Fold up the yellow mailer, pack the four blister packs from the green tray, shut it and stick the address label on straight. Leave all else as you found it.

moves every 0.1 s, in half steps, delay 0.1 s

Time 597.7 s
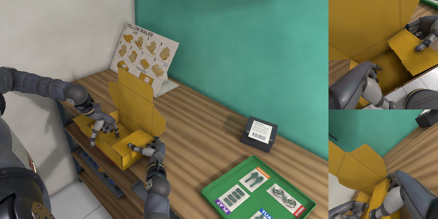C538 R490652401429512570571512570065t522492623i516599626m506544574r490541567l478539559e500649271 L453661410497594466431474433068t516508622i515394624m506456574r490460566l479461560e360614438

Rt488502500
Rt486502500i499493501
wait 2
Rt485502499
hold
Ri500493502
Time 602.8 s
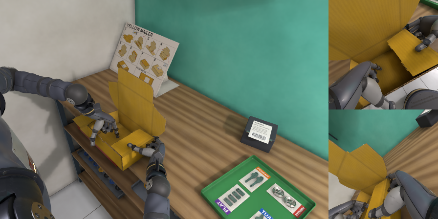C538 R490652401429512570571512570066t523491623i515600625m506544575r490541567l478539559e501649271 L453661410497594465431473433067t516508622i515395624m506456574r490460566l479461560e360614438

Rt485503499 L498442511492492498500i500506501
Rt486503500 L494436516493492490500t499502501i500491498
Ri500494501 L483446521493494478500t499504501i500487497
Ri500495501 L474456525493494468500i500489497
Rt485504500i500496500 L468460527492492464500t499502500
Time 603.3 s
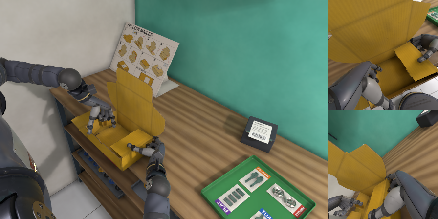C538 R490652401429512569570512570066t523490623i516597626m506544575r490541567l478539559e500649271 L450647414508591460433475430069t516511623i515397625m506456574r490460566l479461560e354605439

Ri500497501 L471462525494492466500
Ri500497501 L482476517496496476500
L495492506
Ri500495501
hold
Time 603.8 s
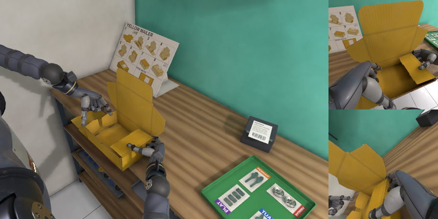C538 R490652401429512569570512570066t522491623i516600625m506544575r490541567l478539559e501649271 L446640418528586457432486428072t515513623i515395624m506456574r490460566l479461560e337580434

hold
Ri500497500
L502502499
hold
L502502499
Ri500497501
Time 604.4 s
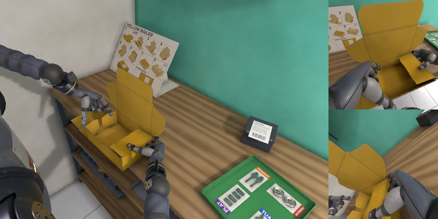C538 R490652401429512569570512570065t522491623i516598625m506544575r490541567l478539559e500649271 L446640418528586457432486428072t515513623i515395624m506456574r490460566l479461560e337580434

Ri499496501
hold
Ri500495501
Ri500495501
hold
Ri500495501
Ri500494501
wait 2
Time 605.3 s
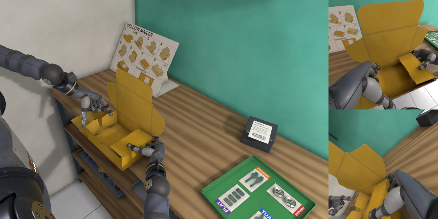C538 R490652401429512569570512570064t522491623i515596626m506544575r490541567l478539559e501649271 L446640418528586457432486428072t515513623i515395624m506456574r490460566l479461560e337581434

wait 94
Ri500496501
hold
Ri501495501
hold
hold
Ri500496501
hold
hold
hold
Ri499495501
Rt485503500
hold
hold
hold
hold
Rt484504500
hold
Ri500495501
hold
Rt484505500i500496501
Rt483505500
hold
hold
hold
hold
Rt482506500i499496501
hold
Rt482506499
Ri500496500
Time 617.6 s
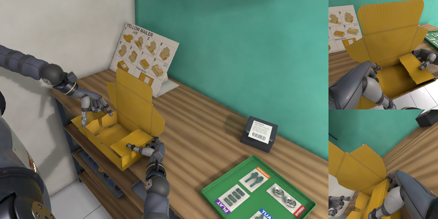C538 R490652401429512570571512570068t521488623i515598626m506544575r490541567l478539559e500649271 L446640418528586457432486428072t515513623i515395624m506456574r490460566l479461560e337581434

hold
Rt485504500
Rt486504500i500498501
Rt487504500i500497501
Rt487504500
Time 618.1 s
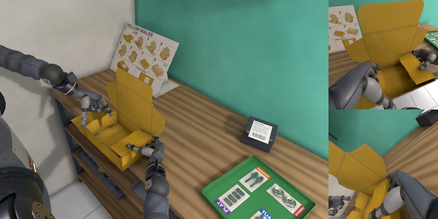C538 R490652401429512569570512570066t521489623i515597625m506544575r490541567l478539559e500649271 L446640418528586457432486428072t515513623i515395624m506456574r490460566l479461560e337581434

Rt485504500
Ri500496501
Ri500496501
hold
Ri500495501
hold
hold
hold
Rt484505500
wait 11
Rt483505499
hold
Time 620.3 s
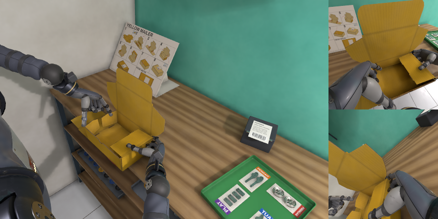C538 R490652401429512569570512570066t521489623i515597626m506544575r490541567l478539559e500649271 L446640418528586457432486428072t515513623i515395624m506456574r490460566l479461560e337581434

hold
Rt487504500
hold
Rt488504500
Ri500495501
